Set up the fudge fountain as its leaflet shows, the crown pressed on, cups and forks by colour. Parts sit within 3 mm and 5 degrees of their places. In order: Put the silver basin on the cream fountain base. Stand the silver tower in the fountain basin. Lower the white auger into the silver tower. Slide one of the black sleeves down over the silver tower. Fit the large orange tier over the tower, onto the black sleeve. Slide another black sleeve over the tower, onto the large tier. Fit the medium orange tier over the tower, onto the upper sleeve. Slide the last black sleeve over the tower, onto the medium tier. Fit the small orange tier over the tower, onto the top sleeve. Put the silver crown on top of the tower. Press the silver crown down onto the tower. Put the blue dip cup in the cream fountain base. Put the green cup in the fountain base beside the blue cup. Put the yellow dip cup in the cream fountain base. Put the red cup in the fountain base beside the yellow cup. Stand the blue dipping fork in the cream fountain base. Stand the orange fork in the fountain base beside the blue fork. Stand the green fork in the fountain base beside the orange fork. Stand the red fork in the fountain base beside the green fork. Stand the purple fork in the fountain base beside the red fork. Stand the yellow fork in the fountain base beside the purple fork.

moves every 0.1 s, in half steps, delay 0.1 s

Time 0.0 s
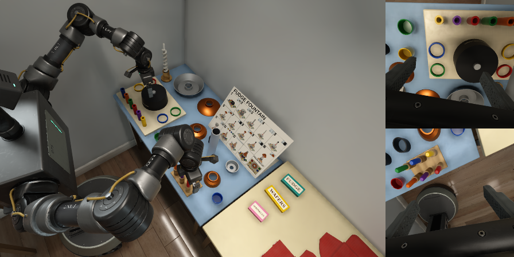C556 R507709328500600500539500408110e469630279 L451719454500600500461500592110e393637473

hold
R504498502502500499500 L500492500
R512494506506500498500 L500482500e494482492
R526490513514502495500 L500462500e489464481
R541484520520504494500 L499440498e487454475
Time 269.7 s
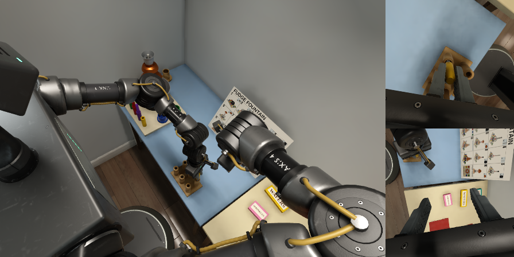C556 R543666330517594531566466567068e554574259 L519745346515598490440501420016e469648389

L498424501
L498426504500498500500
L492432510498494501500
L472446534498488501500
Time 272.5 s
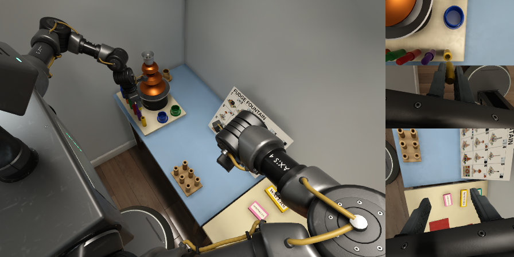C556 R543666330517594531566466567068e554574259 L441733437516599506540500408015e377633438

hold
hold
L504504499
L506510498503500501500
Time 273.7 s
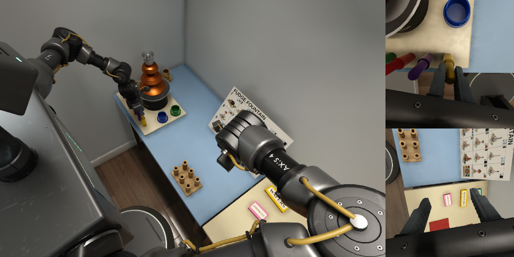C556 R542666330517594531566466567068e554574259 L442751437515598508540501408015e383643436

hold
hold
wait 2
L502500499499500498516
hold
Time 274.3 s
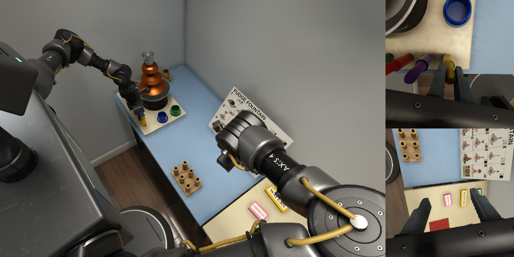C556 R542666330517594531566466567068e554574259 L442753437515598508540501408015e384643436

L500500500
hold
L498498501
L499490498
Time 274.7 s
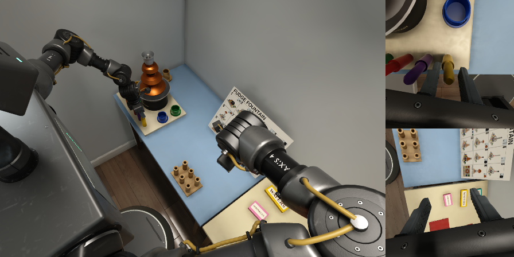C556 R543666330517594531566466567068e554574259 L442753437516598507540500408031e383643436

L499476498
L496450498
L494428495
L493414483
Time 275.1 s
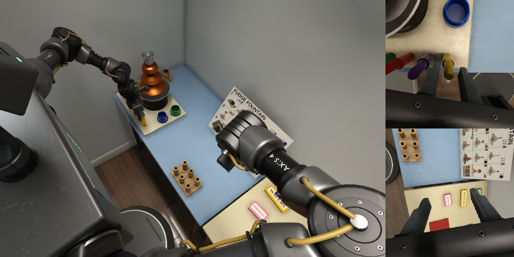C556 R543666330517594531566466567068e554574259 L441746437516598507540500408031e380638437

L492410467
L490412454
L488418448
L490434451
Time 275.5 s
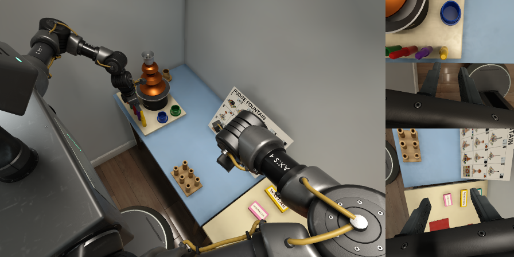C556 R542666330517594531566466567068e554574259 L439728430516598508540501408031e374631438

L492450460e499474503
L494468470
L496480481
hold
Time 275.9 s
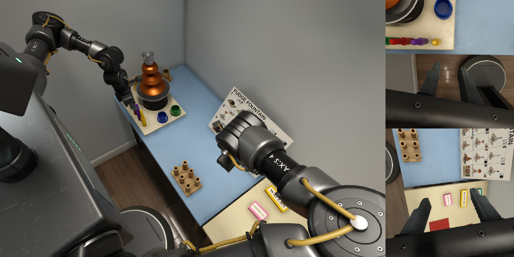C556 R543666330517594531566466567068e554574259 L438719422516598508540501408031e374627438

hold
L502500499
hold
hold
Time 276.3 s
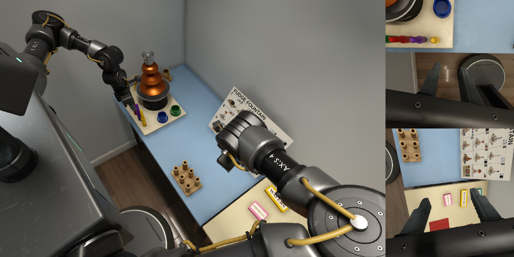C556 R542666330517594531566466567068e554574259 L438718422516598507540500408031e374627438

hold
hold
hold
hold
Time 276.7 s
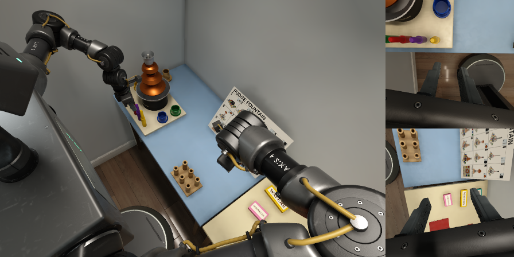C556 R543666330517594531566466567068e554574259 L438718422516598507540500408031e374627438

hold
hold
hold
hold
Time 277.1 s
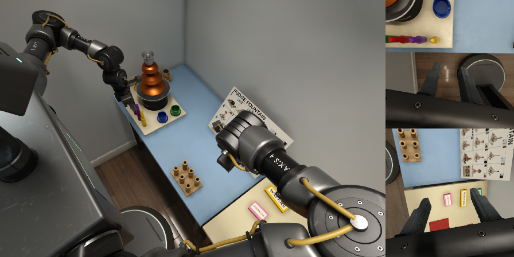C556 R543666330517594531566466567068e554574259 L438718422516598507540500408031e374627438

done
